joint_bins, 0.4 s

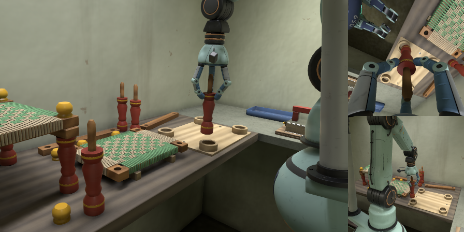R joints -7 -4 132 -2 42 0, 299 38 187, 1 0 -100, 99 15 1, 35, tips 0 -25 146, 23 13 146, -22 13 146. Torso joints 252. Base. Camera -198 674 322, 69 -68 -25, -69 -72 5

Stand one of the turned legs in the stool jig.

132 130 136 129 118 124 36 128 128 128 128 128 128 128 128 128 128 128 128 128
